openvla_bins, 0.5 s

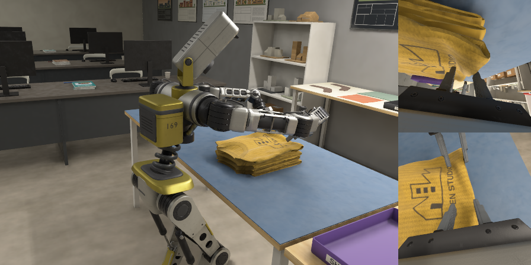R 452 27 1614, -36 49 79, 83 -21 51, 41. L 377 -13 1723, 40 87 -28, 84 -22 50, 41. Base. Camera 646, 3 -95 -32

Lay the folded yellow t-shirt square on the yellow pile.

146 122 133 148 141 97 95 142 118 139 151 139 99 94 128 128 128
